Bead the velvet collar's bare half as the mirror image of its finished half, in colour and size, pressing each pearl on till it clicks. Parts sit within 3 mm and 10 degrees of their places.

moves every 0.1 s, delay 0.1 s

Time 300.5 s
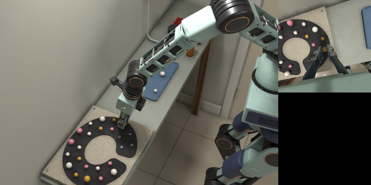C547 R484760460482598509545500589019e557628444

hold
hold
R500497500500500500510
R500497500500500500506
hold
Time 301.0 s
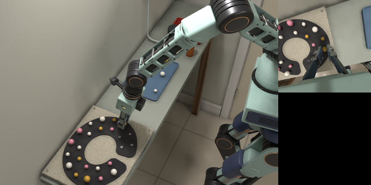C547 R484760460481598509545500589025e557628444

hold
R503496503
R507487509
R514482521
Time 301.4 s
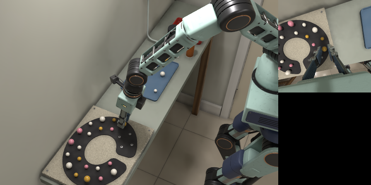C547 R485757461482598509545500589026e559625445

R523486536
R529493543
R531498544
R530499544
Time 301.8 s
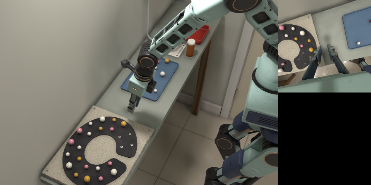C547 R497753478481598509545500589025e564617457

R530500546
R530501545
R531503545
R527506539
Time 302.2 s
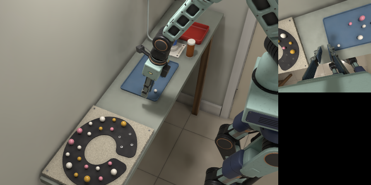C547 R510753497481598509545500589025e567612471

R521511530
R512511518
R506506508
hold
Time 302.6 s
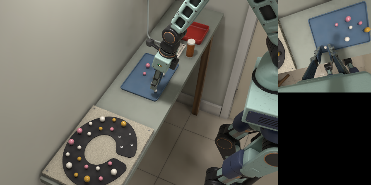C547 R516757506481598509545500589025e567612480

hold
hold
R499510500
R499518500
